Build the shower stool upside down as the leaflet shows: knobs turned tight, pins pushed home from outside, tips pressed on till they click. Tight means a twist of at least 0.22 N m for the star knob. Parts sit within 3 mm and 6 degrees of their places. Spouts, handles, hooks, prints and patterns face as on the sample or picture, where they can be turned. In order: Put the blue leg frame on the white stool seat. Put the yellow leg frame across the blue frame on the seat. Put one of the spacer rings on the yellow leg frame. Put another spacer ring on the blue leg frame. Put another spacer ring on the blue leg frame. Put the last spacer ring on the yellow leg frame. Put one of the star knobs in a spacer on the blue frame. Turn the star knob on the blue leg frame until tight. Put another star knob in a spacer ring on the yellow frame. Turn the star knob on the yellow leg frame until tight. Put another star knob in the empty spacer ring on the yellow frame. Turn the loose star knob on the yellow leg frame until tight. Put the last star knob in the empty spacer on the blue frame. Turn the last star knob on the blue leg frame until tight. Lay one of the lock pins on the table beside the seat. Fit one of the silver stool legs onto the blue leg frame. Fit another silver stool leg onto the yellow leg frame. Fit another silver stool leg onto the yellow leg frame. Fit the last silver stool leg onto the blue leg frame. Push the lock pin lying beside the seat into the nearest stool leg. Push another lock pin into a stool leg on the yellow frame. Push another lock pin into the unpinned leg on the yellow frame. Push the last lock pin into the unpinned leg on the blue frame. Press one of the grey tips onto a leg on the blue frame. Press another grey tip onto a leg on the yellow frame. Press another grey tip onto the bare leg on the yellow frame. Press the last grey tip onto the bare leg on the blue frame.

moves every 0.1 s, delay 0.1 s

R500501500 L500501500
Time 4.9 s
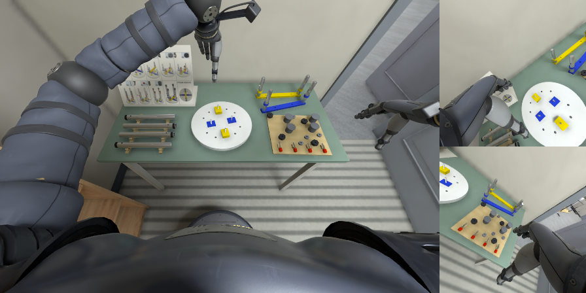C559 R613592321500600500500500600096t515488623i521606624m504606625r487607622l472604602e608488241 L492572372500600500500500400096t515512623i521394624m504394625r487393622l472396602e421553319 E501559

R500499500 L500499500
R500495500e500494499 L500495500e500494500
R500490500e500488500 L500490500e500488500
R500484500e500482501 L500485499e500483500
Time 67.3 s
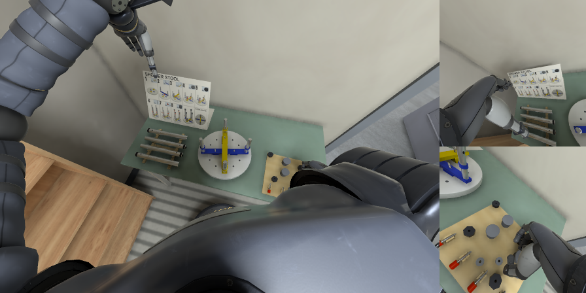C562 R603684303485598484487514598018t517524606i517570608m506543574r490540566l479539559e588608216 L443571361500600500535500406096t515512623i521394624m504394625r487393622l472396602e396552287 E480562

R481509462509484494500
R481509463509484495500
R482508465508485495500
R485507471506487496500
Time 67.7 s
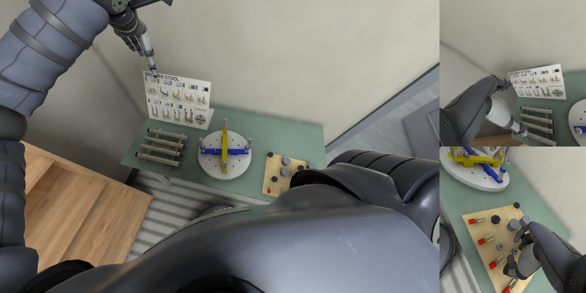C562 R595688287496600495465503594018t517524606i517570608m506543574r490540566l479539559e581602203 L443571361500600500535500406096t515512623i521394624m504394625r487393622l472396602e396552287 E480562

R490506479505491497500
R495504489503495499500
hold
hold
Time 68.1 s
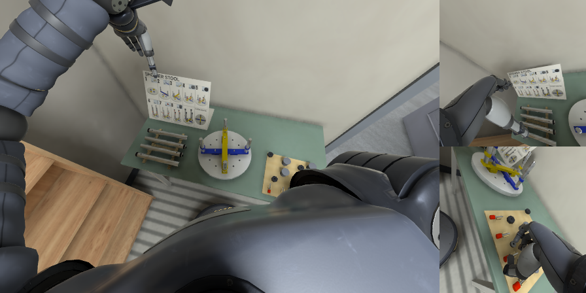C562 R591689280499600501455499589018t517524606i517570608m506543574r490540566l479539559e578600200 L443571361500600500535500406096t515512623i521394624m504394625r487393622l472396602e396552287 E480562

hold
hold
hold
hold
R506498507496502501500
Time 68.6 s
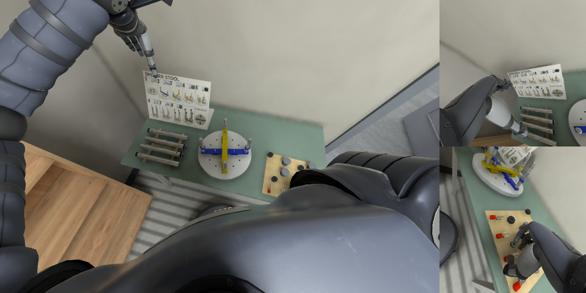C562 R592689280499600501455499589018t517524606i517570608m506543574r490540566l479539559e578600200 L443571361500600500535500406096t515512623i521394624m504394625r487393622l472396602e396552287 E480562

R513495515492505502500
R519492522488508503500
R523490526486510504500
R524489528485510504500
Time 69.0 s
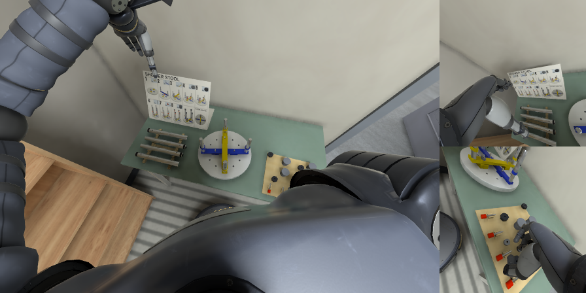C562 R597686286496599488462510592018t517524606i517570608m506543574r490540566l479539559e585600204 L443571361500600500535500406096t515512623i521394624m504394625r487393622l472396602e396552287 E480562

R524489528484510504500
R523489527484511503500
R522489527485511502500
R519489526485511502500
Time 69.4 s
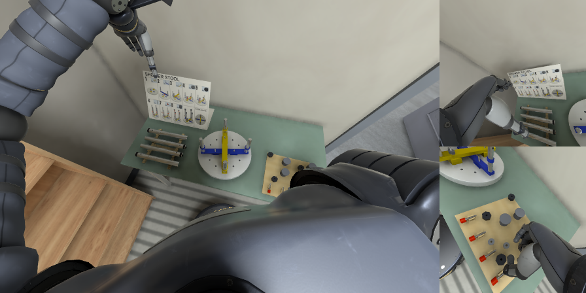C562 R608681299486592464477532592018t517524606i517570608m506543574r490540566l479539559e602602223 L443571361500600500535500406096t515512623i521394624m504394625r487393622l472396602e396552287 E480562

R516490524485511501500
R510492520485511498500
R502494515486510494500
R488499505491509489500
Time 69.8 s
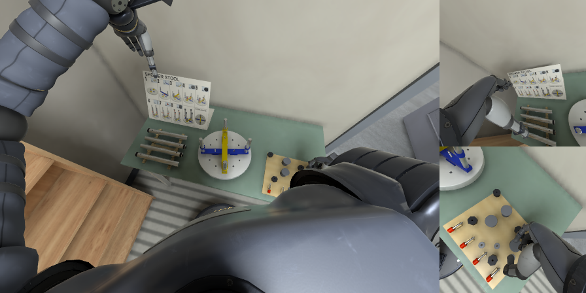C562 R612676307481583448493552585018t517524606i517570608m506543574r490540566l479539559e609601237 L443571361500600500535500406096t515512623i521394624m504394625r487393622l472396602e396552287 E480562

R475504495496507486500
R471508487504506486500
R473511484512506489500
R478513483516506492500
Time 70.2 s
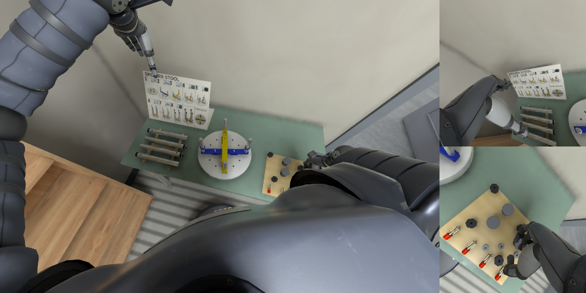C562 R602679303492588453511548587018t517524606i517570608m506543574r490540566l479539559e603603228 L443571361500600500535500406096t515512623i521394624m504394625r487393622l472396602e396552287 E480562

R483514484517505494500
R487514485518504495500
R488514485518504496500
R489514485518504497500
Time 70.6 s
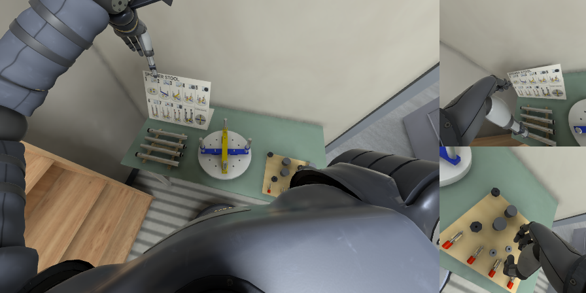C562 R597684298496597474519526595018t517524606i517570608m506543574r490540566l479539559e592604214 L443571361500600500535500406096t515512623i521394624m504394625r487393622l472396602e396552287 E480562

R490514486517504497500
R493511489514503497500
R495508493510502498500
R497505496505501499500
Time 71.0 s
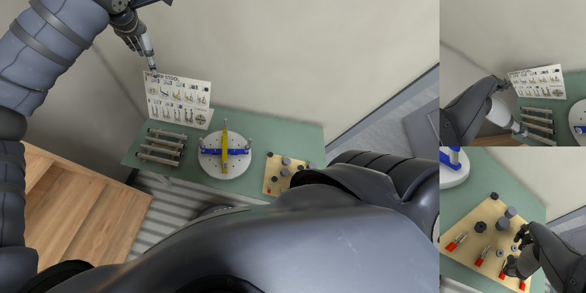C562 R593689294500600498525502597018t517524606i517570608m506543574r490540566l479539559e575603202 L444571362500600500535500406096t515512623i521394624m504394625r487393622l472396602e396552287 E480562

hold
hold
hold
hold
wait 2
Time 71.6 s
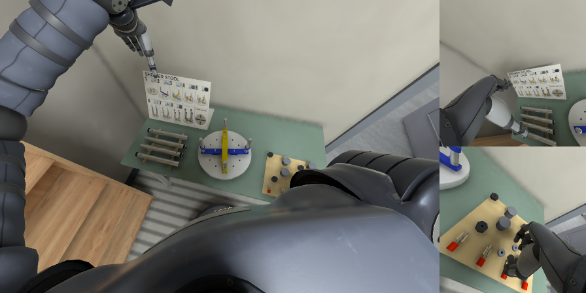C562 R593690293500600499525501597018t517524606i517570608m506543574r490540566l479539559e574603201 L443571361500600500535500406096t515512623i521394624m504394625r487393622l472396602e396552287 E480562

R500512501
R500522501
R500528500501500500500
R501529500
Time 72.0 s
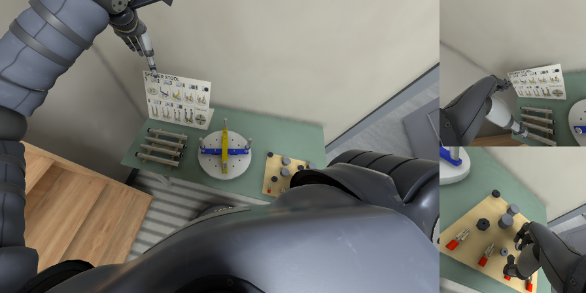C562 R593697293500600500525500597018t517524606i517570608m506543574r490540566l479539559e574606204 L443571361500600500535500406096t515512623i521394624m504394625r487393622l472396602e396552287 E480562

R501526500
R500519500
R499511500
hold
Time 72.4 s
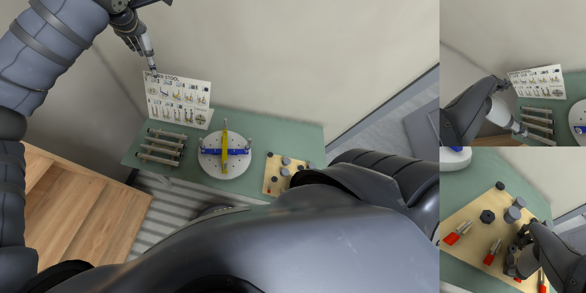C562 R593705293500600500525500597018t517524606i517570608m506543574r490540566l479539559e574609207 L443571361500600500535500406096t515512623i521394624m504394625r487393622l472396602e396552287 E480562

hold
hold
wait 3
Rt500505500i500495500
hold
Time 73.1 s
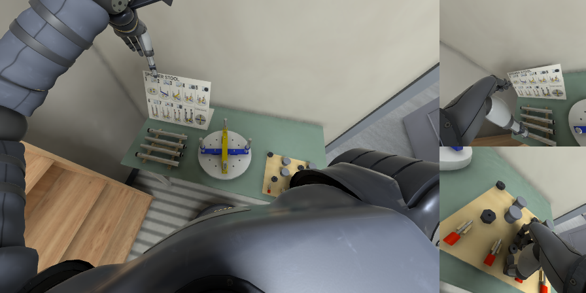C562 R593705294500600500525500597018t517524606i517570607m506543574r490540566l479539559e574610208 L443571361500600500535500406096t515512623i521394624m504394625r487393622l472396602e396552287 E480562

hold
Ri500495500
Rt500501500
Rt500502500i500496500
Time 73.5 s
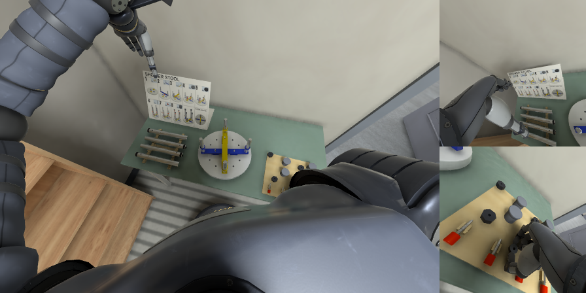C562 R593705293500600500525500597010t517529606i518564607m506543574r490540566l479539559e574610208 L443571361500600500535500406096t515512623i521394624m504394625r487393622l472396602e396552287 E480562

Rt500503500i500496500
Rt501500500i500499500
Rt501502499i501497499m500500499r500500499l500500499
Rt501505497i501494497m500500497r500500497l500500497
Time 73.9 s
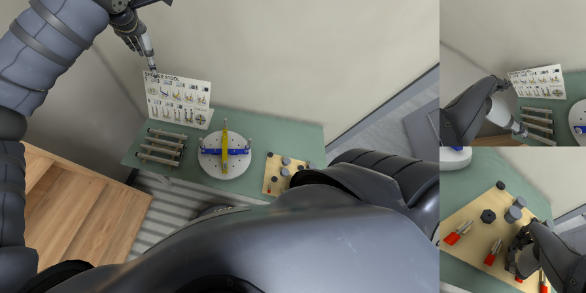C562 R593705294500600500526500597008t517529607i518562608m506543574r490540566l479539559e574610208 L443571361500600500535500406096t515512623i521394624m504394625r487393622l472396602e396552287 E480562

Rt500507497i501493497l501500497
Rt500507497i501492497m500500497r500500497
Rm500500497r500500497l501501498
Rm500500497l500500498
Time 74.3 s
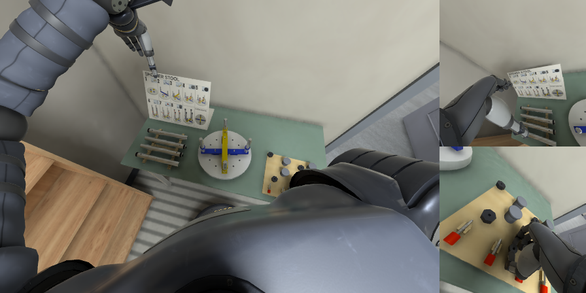C562 R593705294500600500525500597007t518531606i518562608m506543570r490540562l479539556e574610208 L443571361500600500535500406096t515512623i521394624m504394625r487393622l472396602e396552287 E480562

R501502500t500507497m500500497r500500497l500500498
R500499500m500500497r500500497l500500498
R500495500
R500487500m500500497r500501498l500501498
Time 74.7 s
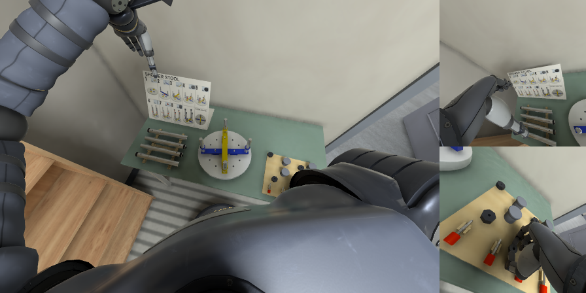C562 R592704293500600500525500597007t518531606i518562608m506543566r490540559l479540553e574609207 L443571361500600500535500406096t515512623i521394624m504394625r487393622l472396602e396552287 E480562

R500480500
R499470504499500501500
R497460511497498501500m500501499r499501498l500501499
R495454521495496502500
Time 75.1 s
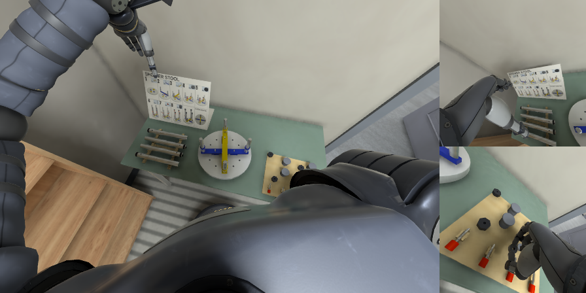C562 R592694295499600499525501597007t518531607i518562608m506543564r490541558l479540552e574606204 L443571361500600500535500406096t515512623i521394624m504394625r487393622l472396602e396552287 E480562

R492456530493495503500
R491459536492494504500m500501499r500502499
R490460537492493504500
R490460537491493504500
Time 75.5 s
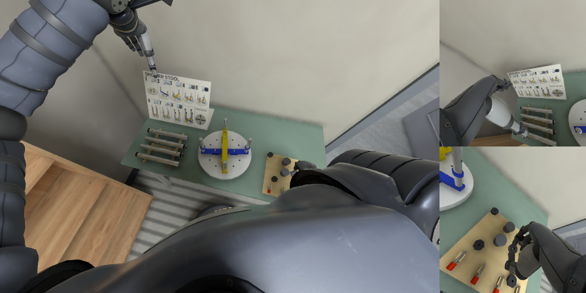C562 R588672309495599487516513598008t518531606i518562608m506545563r490543556l478541551e588606213 L443571361500600500535500406096t515512623i521394624m504394625r487393622l472396602e396552287 E480562

R489460537491493503500
R487461537492492503500
R483463536492492503500
R477466535492491503500
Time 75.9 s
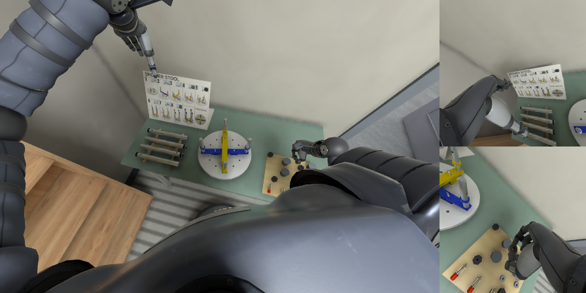C562 R582655324493597475504526597008t518531607i518562608m506545563r490543556l478541551e602608235 L443571361500600500535500406096t515512623i521394624m504394625r487393622l472396602e396552287 E480562

R470470534493490503500
R463476531494490503500
R456483527496490502500
R451491522498489501500
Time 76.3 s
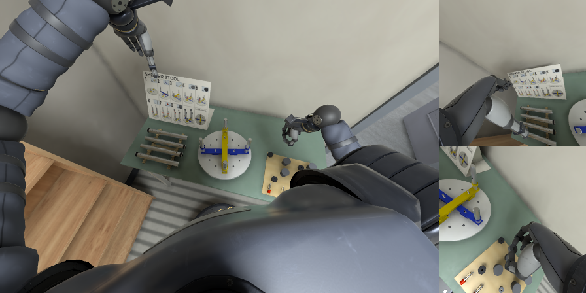C562 R566644337495594465489534593008t518531606i518562608m506545563r490543556l478541551e606609260 L443571361500600500535500406096t515512623i521394624m504394625r487393622l472396602e396552287 E480562

R448498518499489501500
R447504515501490501500
R446509513503490501500
R447516510506490501500
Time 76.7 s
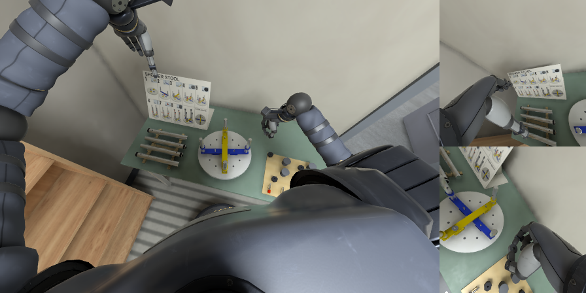C562 R544645343500594465474533591008t518531606i518562608m506545563r490543556l478541551e598613277 L443571361500600500535500406096t515512623i521394624m504394625r487393622l472396602e396552287 E480562

R451523507509490501500
R457531504512491502500
R464540500515492502500
R472547497516493502500
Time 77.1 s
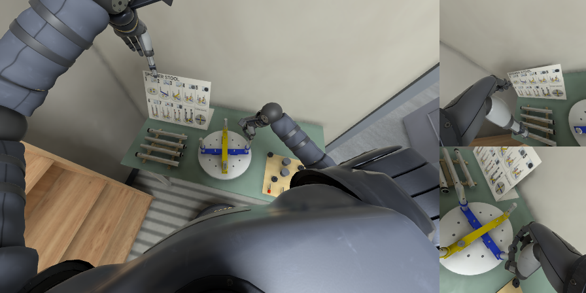C562 R526657346502598481461519590008t518531606i518562608m506545563r490543556l478541551e589619276 L444571361500600500535500406096t515512623i521394624m504394625r487393622l472396602e396552287 E480562

R478551495515495502500
R485551496512496502500
R491548497508497502500
R496541499505499501500
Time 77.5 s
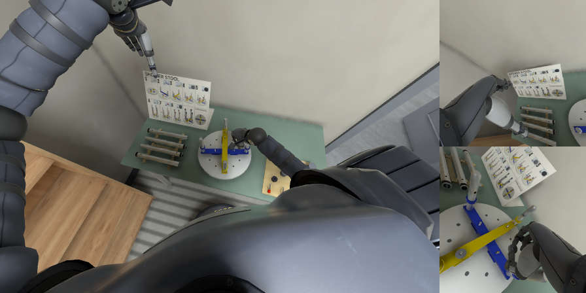C562 R518678346501600497455503589008t518531606i518562608m506545563r490543556l478541551e584624267 L443571361500600500535500406096t515512623i521394624m504394625r487393622l472396602e396552287 E480562

R500533499i502491495
R501522499
R501511499
hold
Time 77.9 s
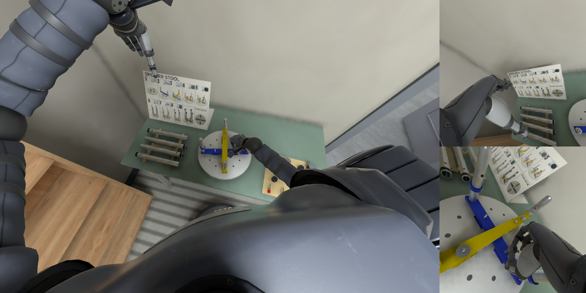C562 R518687345500600499455501589008t518531607i518562608m506545563r490543556l478541551e582625265 L443571361500600500535500406096t515512623i521394624m504394625r487393622l472396602e396552287 E480562

hold
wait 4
R500502500
R500505500
R499506500
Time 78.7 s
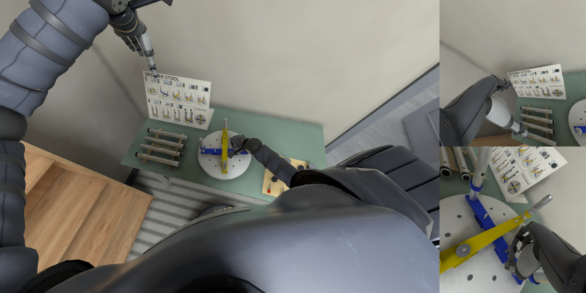C562 R518688345500600499455501589008t518531607i518562608m506545563r490543556l478541551e581625265 L443571361500600500535500406096t515512623i521394624m504394625r487393622l472396602e396552287 E480562

R499507500
R499507500
R500507500501499501500
R500506499
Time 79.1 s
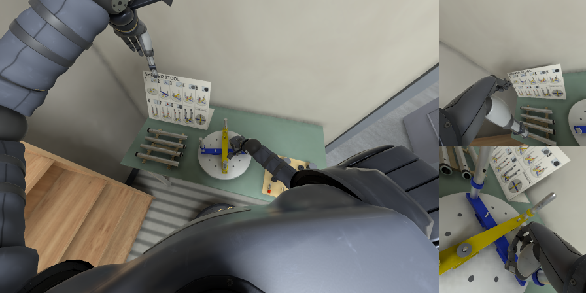C562 R517690345500600500455500589008t518531607i518562608m506545563r490543556l478541551e581625265 L443571361500600500535500406096t515512623i521394624m504394625r487393622l472396602e396552287 E480562

R501507499500500500500
R500507500
R500507500
R500506500
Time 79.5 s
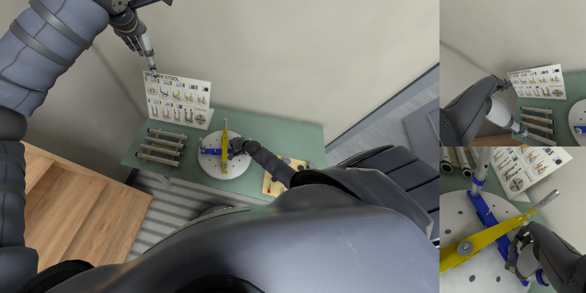C562 R518693345500600500455500589008t518531607i518562608m506545563r490543556l478541551e580626265 L443571361500600500535500406096t515512623i521394624m504394625r487393622l472396602e396552287 E480562

R500506500
R500505500
hold
hold
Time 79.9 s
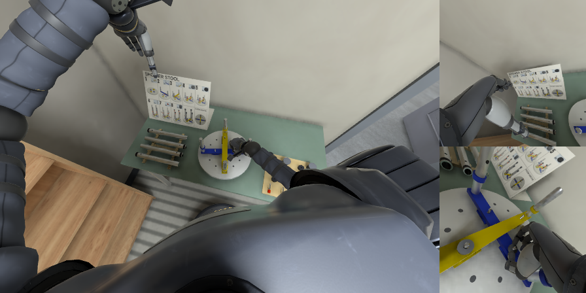C562 R518695345500600500454500589008t518531607i518562608m506545563r490543556l478541551e579626265 L443571361500600500535500406096t515512623i521394624m504394625r487393622l472396602e396552287 E480562

Rt500506497i501492496
R500500500t500503499i501496498
Rt500499500i500501500
Rt500498500i500502500
R500501500t500496500i500503500
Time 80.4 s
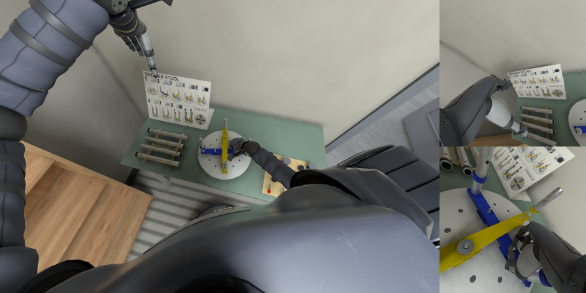C562 R518694345500600500455500589009t517530607i518563608m506545563r490543556l478541551e580626265 L443571361500600500535500406096t515512623i521394624m504394625r487393622l472396602e396552287 E480562

Rt500495501i500504500
Rt499495500i499506500m500499504r500499502l500499502
Rm500498507r500498506l501498505
Rm500499508r500499505l500499504
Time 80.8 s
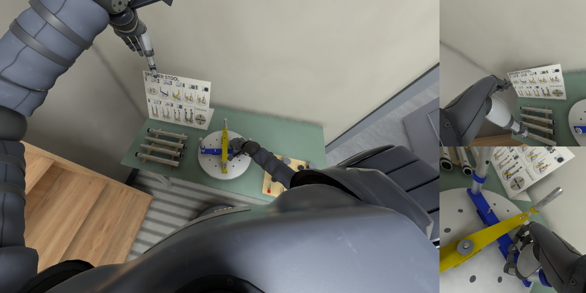C562 R518694345500600500455500589017t517525607i518568608m506544565r490542557l478541552e580626265 L443571361500600500535500406096t515512623i521394624m504394625r487393622l472396602e396552287 E480562

R499498500m500500506r500499503
R498486500m500500505r500500502l500500502
R498472498500501499500m500500503r500500502
R498459494498505498500r500500502
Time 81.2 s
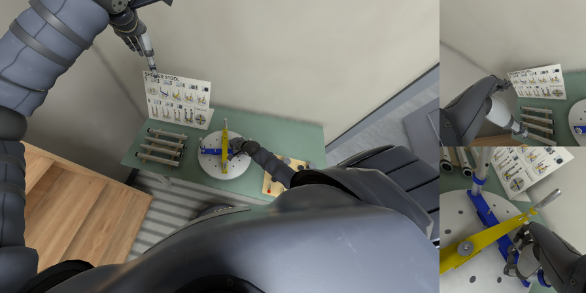C562 R517692345500600500455500589018t516524607i517570608m506543572r490541562l478540556e580626265 L443571361500600500535500406096t515512623i521394624m504394625r487393622l472396602e396552287 E480562

R499453489496510496500r500500502l500500502
R500456485495514494500r500500502
R503462482494517493500r500500502
R508468482494518494500l501500501
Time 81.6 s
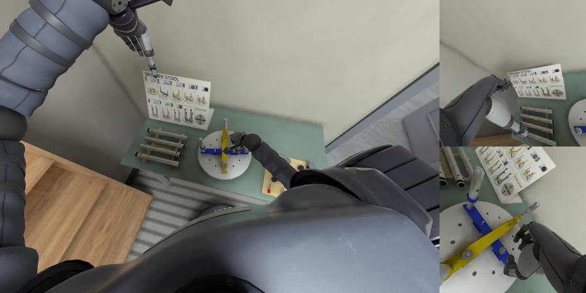C562 R517671340506600494470507595018t516524607i517570608m506543574r490541564l478540558e576627261 L443571361500600500535500406096t515512623i521394624m504394625r487393622l472396602e396552287 E480562

R512473482495518494500r500499501
R518480482497518494500r500499501
R523486482498519495500
R529493482499519496500
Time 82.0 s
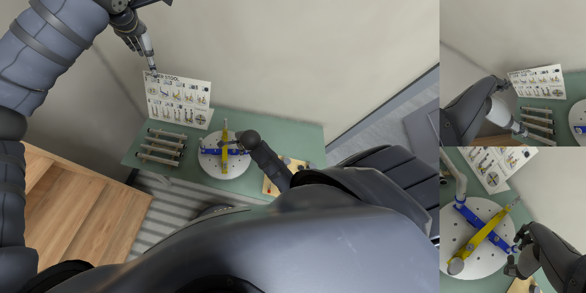C562 R524660332511599487497514599018t516524607i517570608m506543574r490540566l479540559e572629255 L443571361500600500535500406096t515512623i521394624m504394625r487393622l472396602e396552287 E480562

R533498482501519496500
R536502482501519496500
R536504483502519496500
R537504484502519496500
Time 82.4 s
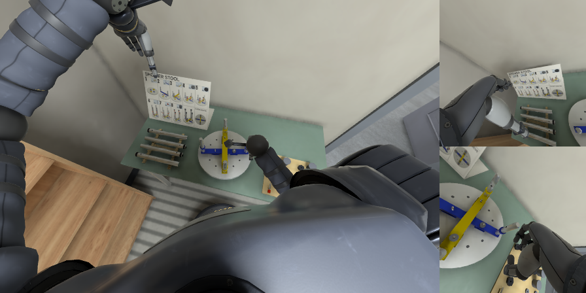C562 R536659326511598485522513597018t516524607i517570608m506543574r490540566l479540559e574627247 L443571361500600500535500406096t515512623i521394624m504394625r487393622l472396602e396552287 E480562

R537504483502519496500
R537504483502518497500
R537504483502518497500
R538506484502519497500e509490481
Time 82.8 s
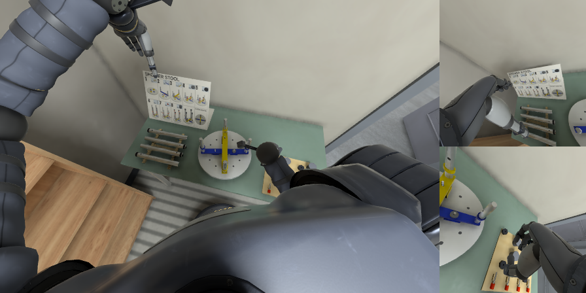C562 R552660319512598485548508587018t516524607i517570608m506543574r490540566l479540559e576624236 L443571361500600500535500406096t515512623i521394624m504394625r487393622l472396602e396552287 E480562

R540508484503519497500e516488485
R543512484503519498500e516486483
R545516485503519499500e509487481
R548519486504518499500e504488480
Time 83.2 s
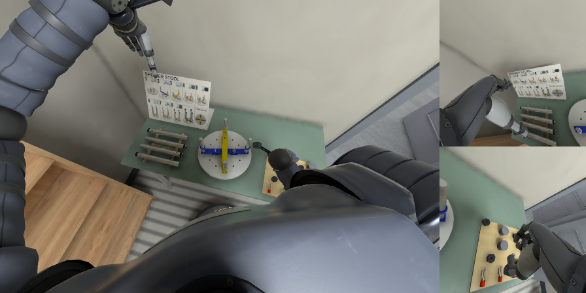C562 R572664311510598486573503568018t516524607i517570608m506543574r490540566l479540559e582618225 L443571361500600500535500406096t515512623i521394624m504394625r487393622l472396602e396552287 E480562

R549522485504518500500e505488482
R549524486505517501500e508488486
R548526488505516501500e512488491
R548527488505516501500e509491494
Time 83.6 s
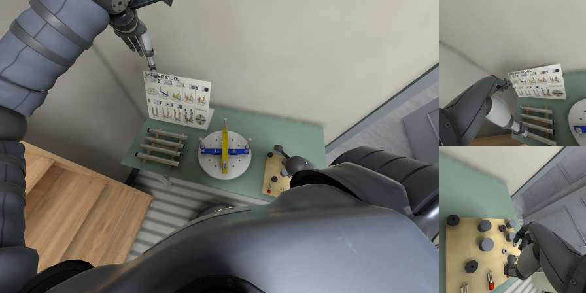C562 R593674306506599490588500547018t516524607i517570608m506543574r490540566l479540559e585613220 L443571361500600500535500406096t515512623i521394624m504394625r487393622l472396602e396552287 E480562

R548527489505516502500e504496496
R547527489505515502500e500500498
R544525489505514501500e500501501
R534519491504511501500
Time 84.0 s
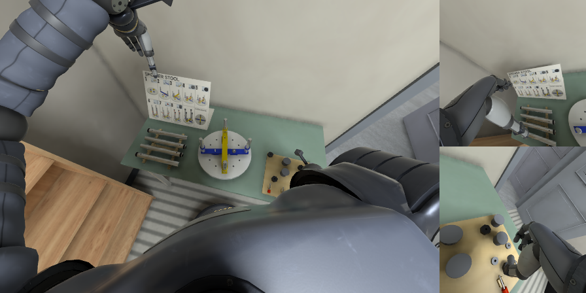C562 R613685301501600496597500526018t516524607i517570608m506543574r490540566l479540559e586612219 L443571361500600500535500406096t515512623i521394624m504394625r487393622l472396602e396552287 E480562

R524514494503508500500
R512508497
hold
R500500500500500500500
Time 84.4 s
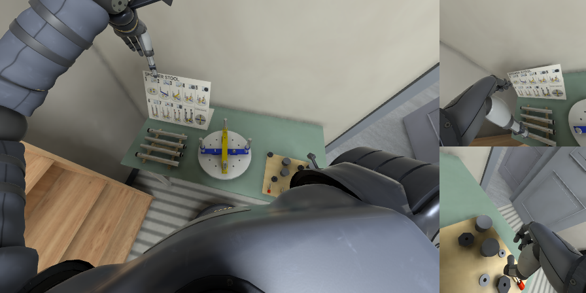C562 R621690299500600500599500516018t516524607i517570608m506543574r490540566l479540559e586612220 L443571361500600500535500406096t515512623i521394624m504394625r487393622l472396602e396552287 E480562

hold
hold
hold
hold
R499512499
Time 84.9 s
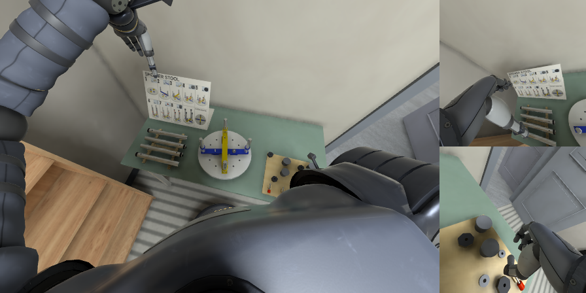C562 R622689299500600500599500516018t516524607i517570608m506543574r490540566l479540559e586612220 L443571361500600500535500406096t515512623i521394624m504394625r487393622l472396602e396552287 E480562

R499523498
R499529498
R500529499
R500526499500501500500e497507510
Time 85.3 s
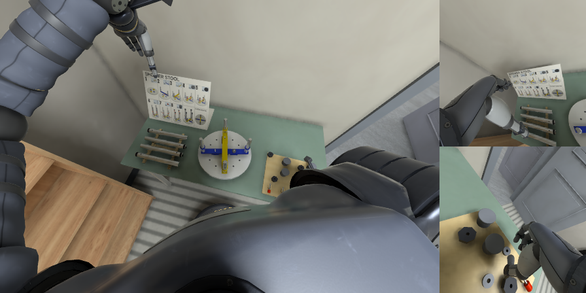C562 R622700299500600500599500516018t516524607i517570608m506543574r490540566l479540559e583616223 L443571361500600500535500406096t515512623i521394624m504394625r487393622l472396602e396552287 E480562

R500520500
R500511500
hold
hold
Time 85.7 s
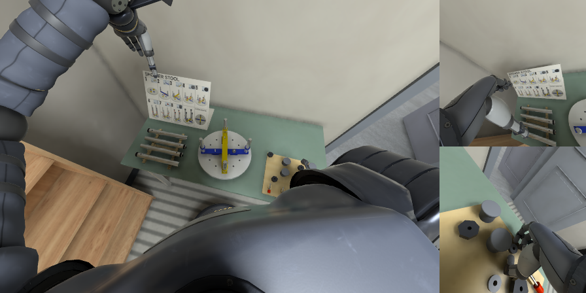C562 R622705299500600500599500515018t516524607i517570607m506543574r490540566l479540559e583617226 L443571361500600500535500406096t515512623i521394624m504394625r487393622l472396602e396552287 E480562

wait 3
Ri499500501
hold
hold
Rt501505500i500495501
Ri501495500
Ri501495500
